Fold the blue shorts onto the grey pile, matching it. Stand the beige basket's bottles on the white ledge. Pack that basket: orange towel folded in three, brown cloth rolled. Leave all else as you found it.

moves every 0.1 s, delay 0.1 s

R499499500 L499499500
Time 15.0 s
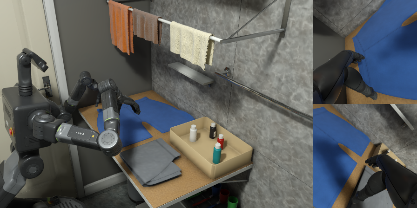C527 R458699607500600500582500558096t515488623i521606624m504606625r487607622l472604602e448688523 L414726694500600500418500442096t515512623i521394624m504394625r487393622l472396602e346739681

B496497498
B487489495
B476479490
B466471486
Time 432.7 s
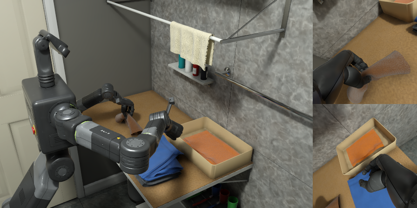C527 R516692561478551583588547494006t515532625i515561625m507544575r490541566l479539560e481647448 L456727652505600503414506450011t515470625i521443626m504444627r487451622l472451609e362715642

hold
hold
hold
L499499501
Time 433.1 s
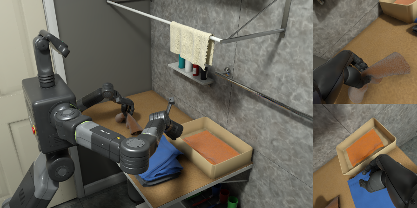C527 R516692561478551583588547494006t515532625i515561625m507544575r490541566l479539560e481647448 L456727652505600503414506450011t515470625i521443626m504444627r487451622l472451609e362715642

hold
hold
hold
hold
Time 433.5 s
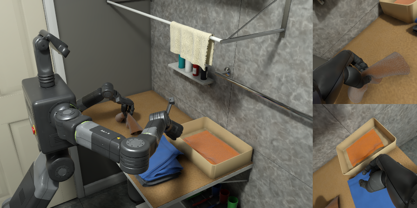C527 R516692561478551583588547494006t515532625i515561625m507544575r490541566l479539560e481647448 L456727652505600503414506450011t515470625i521443626m504444627r487451622l472451609e362715642

hold
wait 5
L500502500
L500505500
L500508500
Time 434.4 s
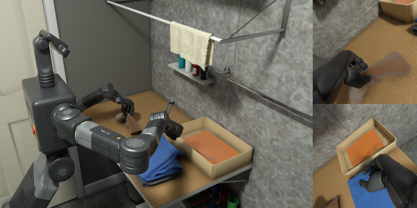C527 R516692561478551583588547494006t515532625i515561625m507544575r490541566l479539560e481647448 L456727652505600503414506450011t515470625i521443626m504444627r487451622l472451609e362715642

L499510500
L500513500
L500515501
L500516501
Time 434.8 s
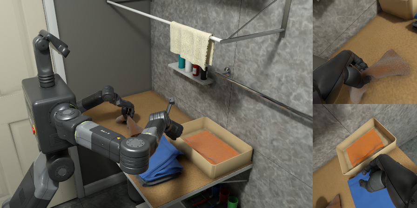C527 R516692561478551583588547494006t515532625i515561625m507544575r490541566l479539560e481647448 L457733652505600503414505450011t515470625i521443626m504444627r487451622l472451609e360716640

L499516501
L499516500
L500515501
L500513501
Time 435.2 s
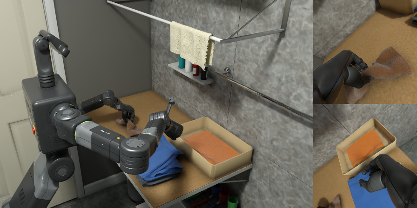C527 R516692561478551583588547494006t515532625i515561625m507544575r490541566l479539560e481647448 L456739652505600503414505450011t515470625i521443626m504444627r487451622l472451609e359717639

L500511500
L499509500
L499506500
hold
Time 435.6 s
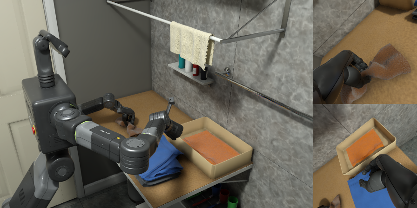C527 R516692561478551583588547494006t515532625i515561625m507544575r490541566l479539560e481647448 L457743652505600503414506450011t515470625i521443626m504444627r487451622l472451609e357718637

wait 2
Lt501490498i500504499m500502499r500498501l499497501
Lt500503499i500491500m500489500r500487502l497485503
Lt500518500i500475500m500476500r499471501l499469502
Lt500523499i500473499m501473499r500466499l502471500
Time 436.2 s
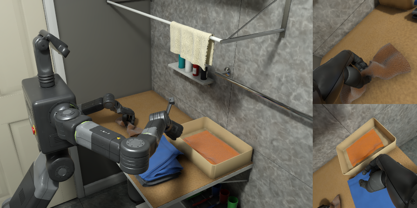C527 R516692561478551583588547494006t515532625i515561625m507544575r490541566l479539560e481647448 L457744652505600503414505450017t515471625i521439627m503439627r487444623l470442612e357718637

L500500501t500522499i500478498r501476498l503477497
Lt500510499i500490498m500490498r501488498l502487497
Li500497499m500496499r501495499
hold
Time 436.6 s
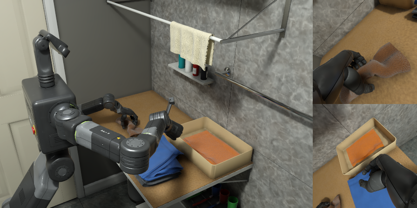C527 R516692561478551583588547494006t515532625i515561625m507544575r490541566l479539560e481647448 L457744652505600503414505450065t515493624i521413625m504414625r487414621l472412609e357718637

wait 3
L500499500
L500498500
hold
L499498501
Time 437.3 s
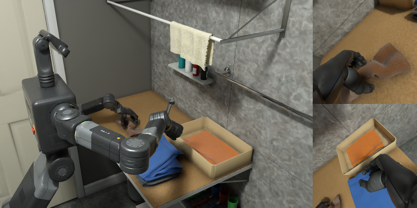C527 R516692561478551583588547494006t515532625i515561625m507544575r490541566l479539560e481647448 L457744652505600503414506450065t515493624i521413625m504414625r488413621l472411609e357718637

L499497501
L499496500
L500495500
L500493500
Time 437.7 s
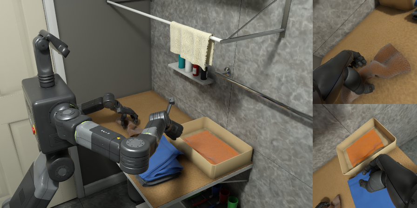C527 R516692561478551583588547494006t515532625i515561625m507544575r490541566l479539560e481647448 L457743652505600503414506450065t515493624i521413625m504414625r488413621l472411609e357718637

L500490501
L499488501
L499485500
L498482503
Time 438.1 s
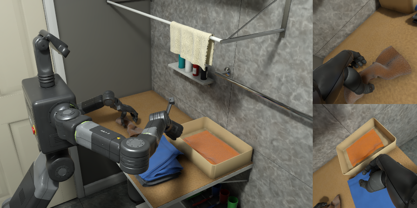C527 R516692561478551583588547494006t515532625i515561625m507544575r490541566l479539560e481647448 L457739652505600503414505450065t515493624i521413625m504414625r488413621l472411609e358717639

L495478508
L492479513
L491483515498501498500e491491514
L490488518496501496500
